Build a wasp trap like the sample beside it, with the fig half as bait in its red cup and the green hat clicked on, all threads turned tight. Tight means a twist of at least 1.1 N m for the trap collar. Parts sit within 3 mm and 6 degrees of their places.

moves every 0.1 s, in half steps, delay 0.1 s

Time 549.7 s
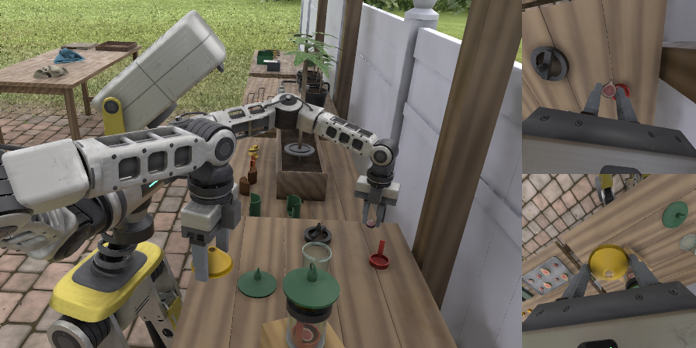C527 R483615389500600500534500594070e430556340 L584662497500600500591501459026e523592528

L515524443500486500500
L509520469500492500500
L503512486
hold
hold
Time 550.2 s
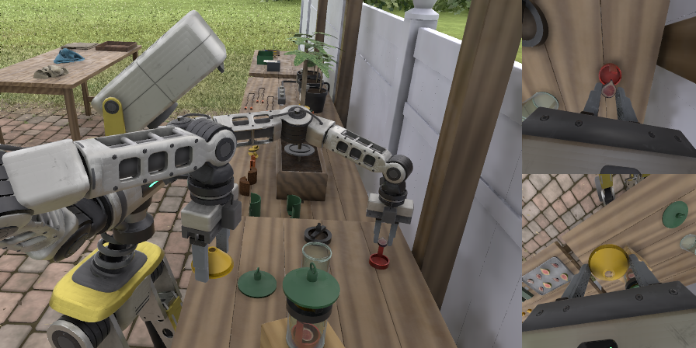C527 R483615389500600500534500594070e430556340 L589666480500600500596500471026e528596516

hold
L502506502
L502512502
L500526502
L500538502
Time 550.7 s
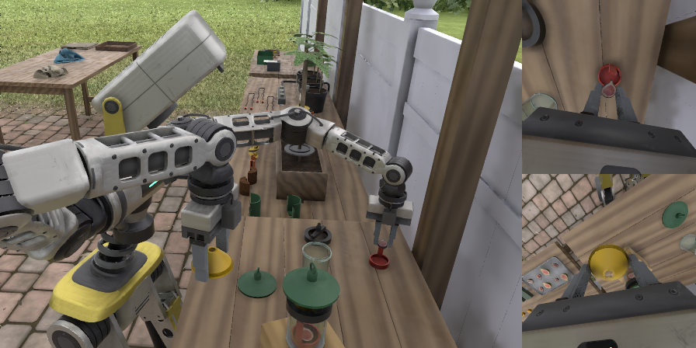C527 R483615389500600500534500594070e430556340 L589667481500600500596500470026e528597516

L502544502e501516492
L500544500
L500536500
L500526500
L500516500
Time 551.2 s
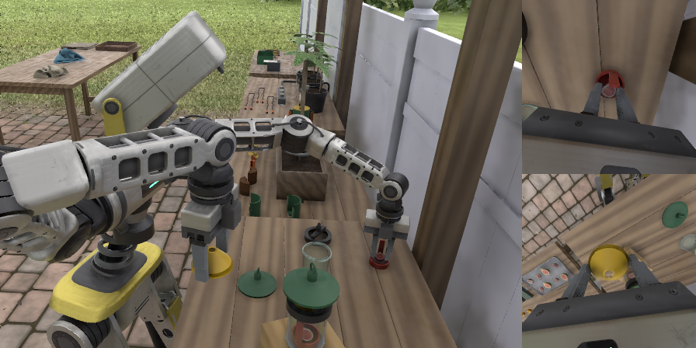C527 R483615389500600500534500594070e430557340 L589679481500600500596500470026e528602514

L500508500500500500508
hold
hold
hold
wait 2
L500494500502500498500
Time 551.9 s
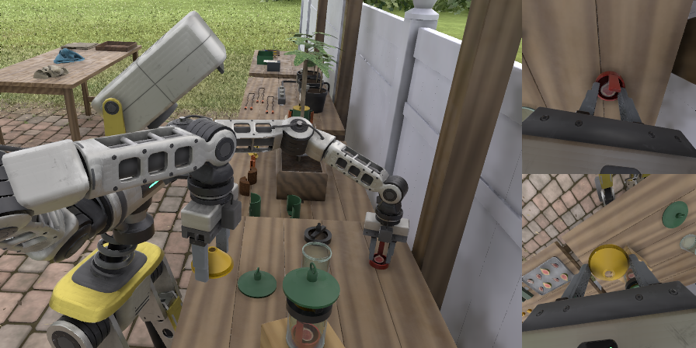C527 R483615389500600500534500594070e430557340 L589681481500600500596500470034e528604513

L502488502506500497500
L503478508514500495500
L505468512521498494500
L505468514521498494500
L505476516519500494500
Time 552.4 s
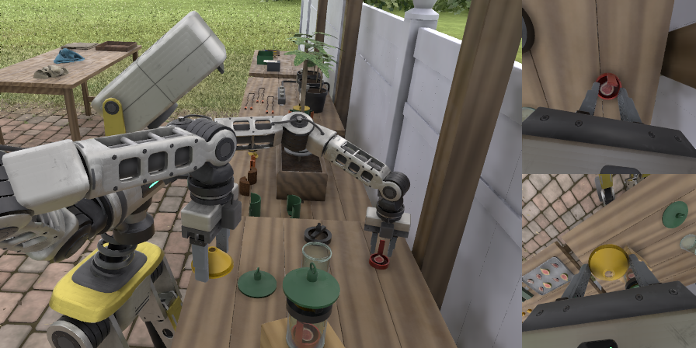C527 R483615389500600500534500594070e430557340 L590676482504599510596500471034e528600512

L505488514512500495500
L501494508
L500498504
hold
hold
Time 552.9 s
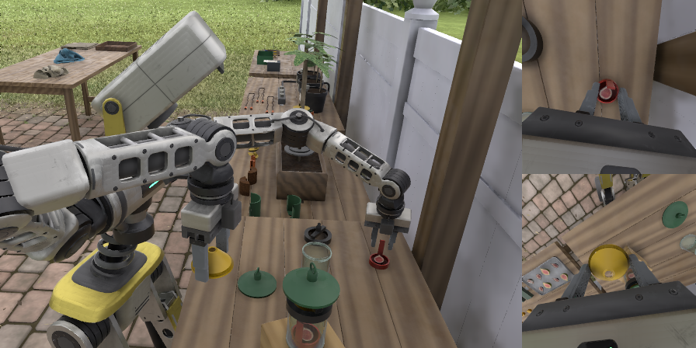C527 R483615389500600500534500594070e430557340 L590672486507598519596499471034e528597512

L500502500500500500496
hold
L500500500500500500496
hold
L500500500500500500496
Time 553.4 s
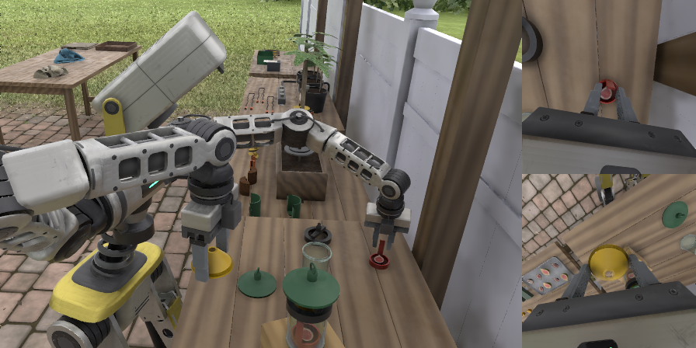C527 R483615389500600500534500594070e430557340 L590672486507598519596499471026e528597512

hold
L500500500500500500496
hold
L500500500500500500496
hold
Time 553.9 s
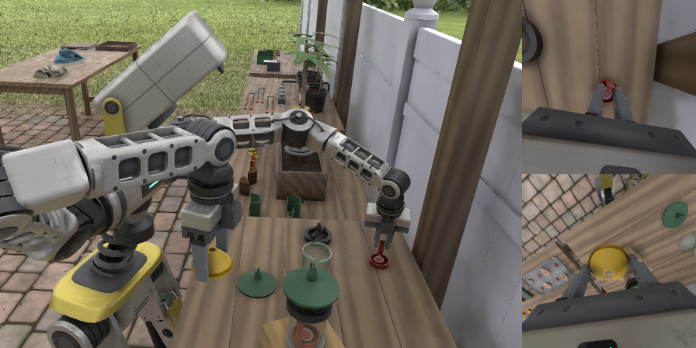C527 R483615389500600500534500594070e430557340 L590672486507598519596499471014e528597512

L500500500500500500496
hold
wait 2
L500494500
L500486500
L496470498
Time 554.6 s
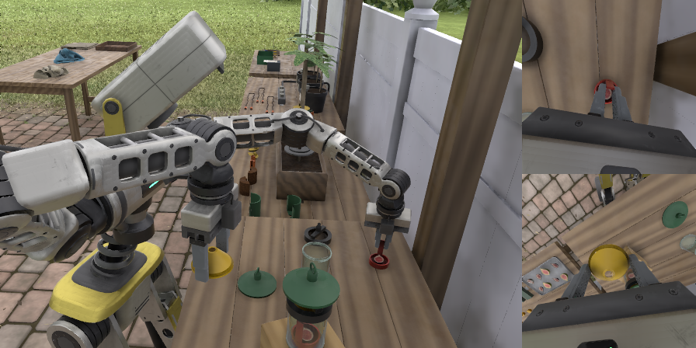C527 R483615389500600500534500594070e430557340 L590672486507598519596499471013e528597512

L492454497e495466508
L482436494
L471424489
L455422484
L444426479
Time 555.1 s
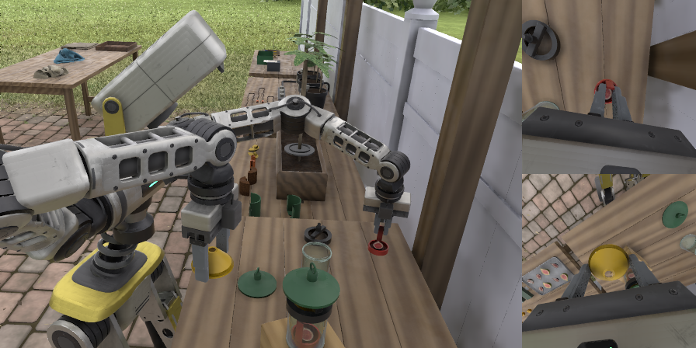C527 R483615389500600500534500594070e430556340 L586658484507598519596499471013e526588516

L430438472e480452524
L418452469
L411466466
L409480466
L411496466
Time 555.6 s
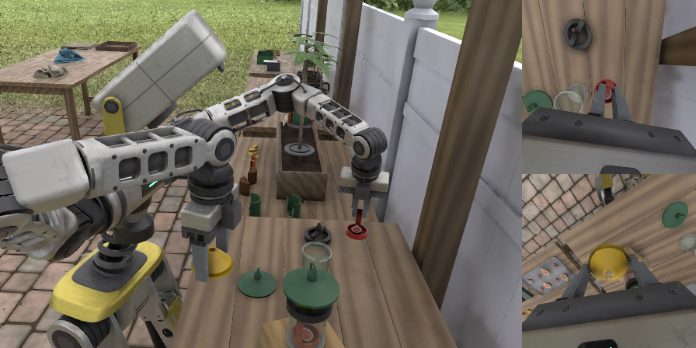C527 R483615389500600500534500594070e430556340 L566642476507598519596499471013e521576523

L415510466e494484497
L428516472
L446520477
L465518485500500502500
L481514492
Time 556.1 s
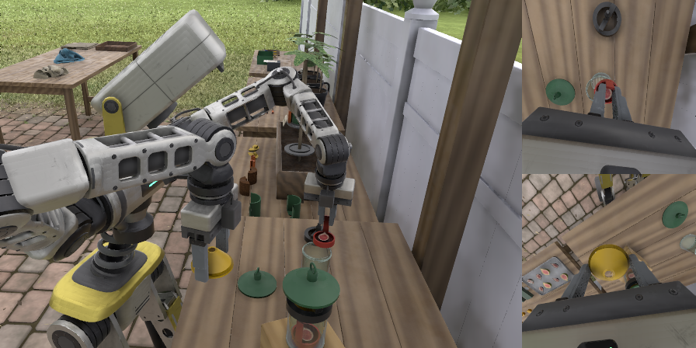C527 R483615389500600500534500594070e430556340 L545644468507598520596499471013e519573524

hold
hold
hold
L500510500
L500522500
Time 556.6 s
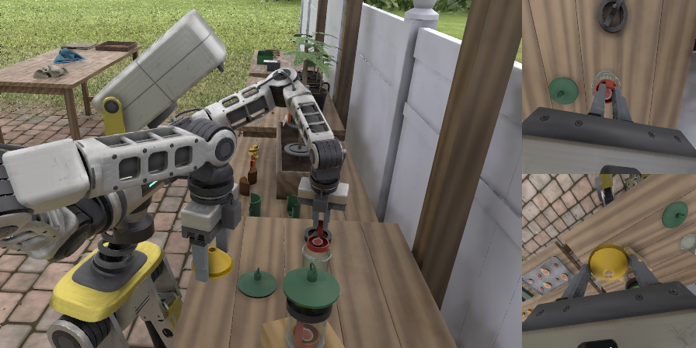C527 R483615389500600500534500594070e430556340 L543646467506598519596500471013e520573523

L500540500
L500556498
L500564500e511520485
L500564500500500500500e511522487
L500560500e515538493
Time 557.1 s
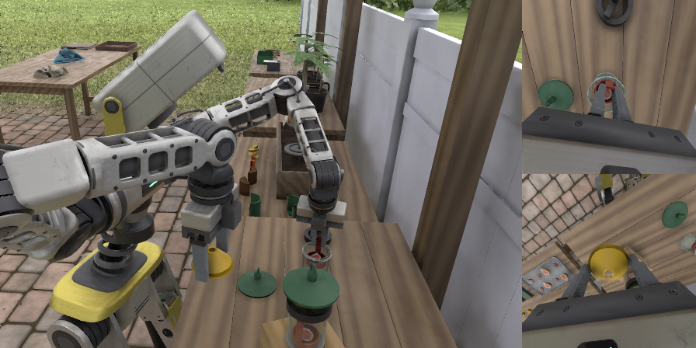C527 R483615389500600500534500594070e430556340 L543660467506598520596500471013e522578521

L500554500e514544499
L502538500e508530501
L500524500
L500512500
L500506500500500500510
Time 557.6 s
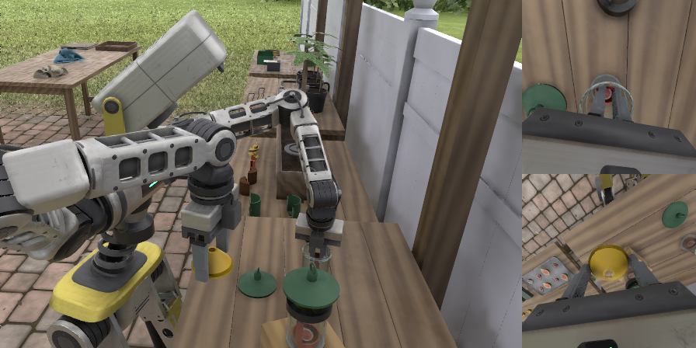C527 R483615389500600500534500594070e430556340 L543671467506598520596500471013e525586520

L500504500500500500503
hold
hold
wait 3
R503500506506506499500 L500492500
R507502513512514495500 L498482498
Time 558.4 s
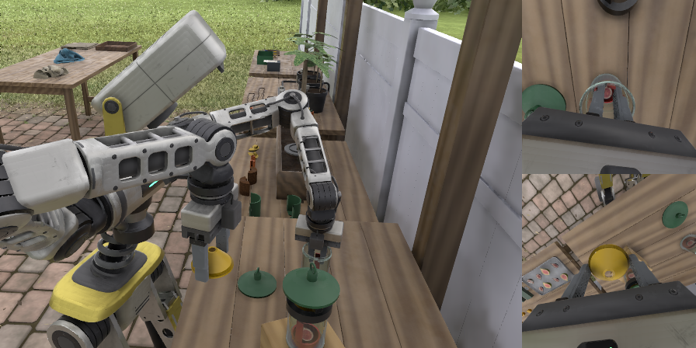C527 R483615389500600500534500594070e430556340 L543672467506598520596500471016e525587520

R512506525525524494500 L497468494
R515508535535536493500 L497456490
R520506542545544494500 L497446488496504504500
R522506546551546496500e480532476 L493442485489510507540
R524504548552546501500e482532476 L491440483479520510540
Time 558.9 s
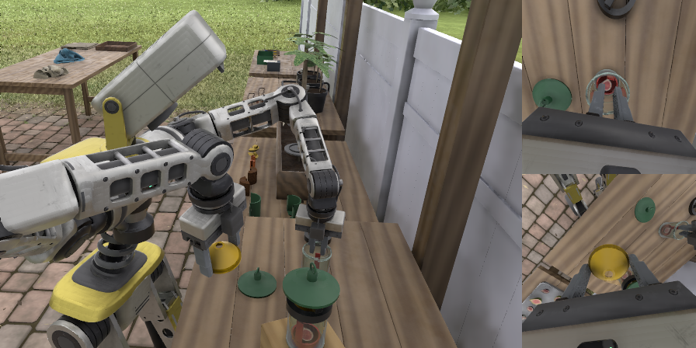C527 R486616396507598521553478582070e428562336 L542663465506598519596500471016e524583521

R522502548554544503500e486536477 L488444481469532513540
R522502548556542507500e490540477 L484446480461540515540
R522502546557538511500e496542480 L478446480455544514500
R522502544559534515500e502544480 L474448480449544512500
R522500544561532517500 L470450481447544507500
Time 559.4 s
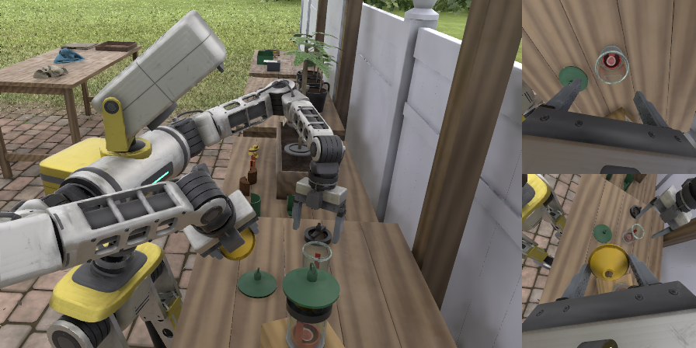C527 R493617411523573564582450527070e425572330 L538646460495599487582497442095e518583535

R522500544560530521500 L464450481448544501500
R522498544560524523500 L460452480446542497500
R520498542562520526500 L457454482444540495500
R519498538562516526500 L455456482443538491500
R519498534558510525500e531592495 L452460478441534487500
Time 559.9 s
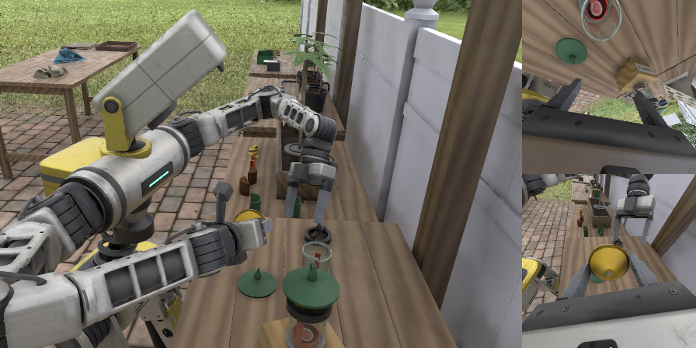C527 R499617423532533589593469478070e430588325 L528632455479580444553461424095e510593551

R517498530552506523500e528588500 L450462473439530485500e467526533
R512498521539504517500e520572506 L452466472439528483500
R505500512523502512500 L453468468437524480500
R501500506510500505500 L455472462438520478500
L461476460440516477500
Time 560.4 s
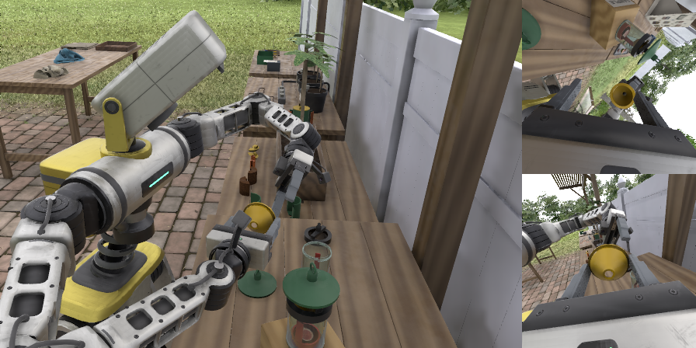C527 R503616430534501594594499466070e436608325 L514622447469542415524417450095e502601559

L471482463448510477500e505544494
L479488468455504482500e507554489
L482492474463504485500e505560488
L488494481475502488500e501560488
L493496487484500495500e499548488
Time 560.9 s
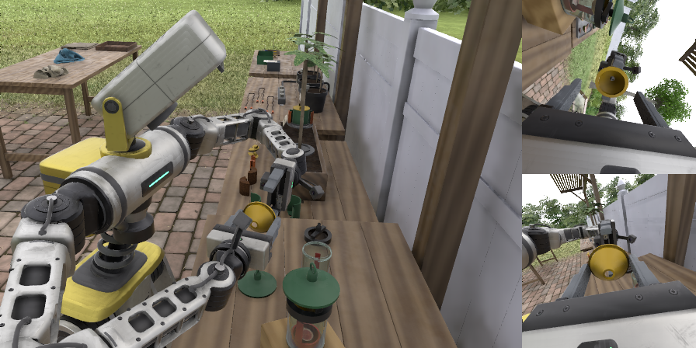C527 R503616430534500594594500466070e436609325 L506617437466506406503400492095e503614558

L497498494492500497500e499528494
hold
hold
L497500494
L495502484
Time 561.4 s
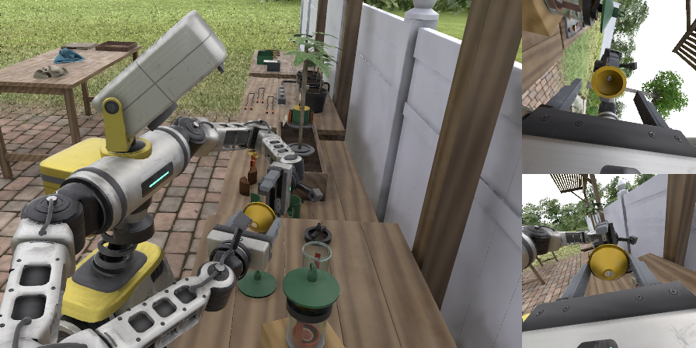C527 R503616430534500594594500466070e436609325 L505616436466500406500400500095e502620556

L492502473498500502500e514522479
L491500471e514528475
L492500477500500500500e510524483
L495500488
L498500496
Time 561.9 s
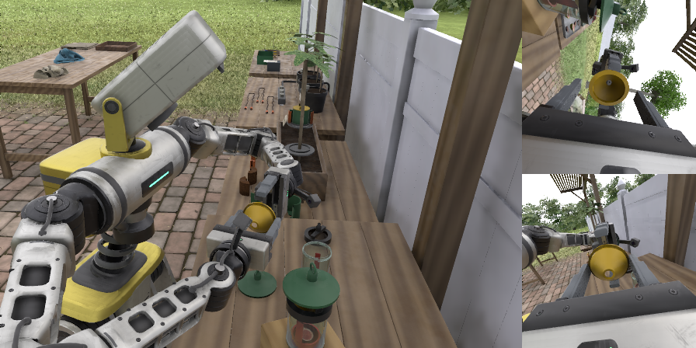C527 R503616430534500594594500466070e436609325 L503617430466500406500400500095e506626551

hold
L500500500500500500470
hold
hold
hold
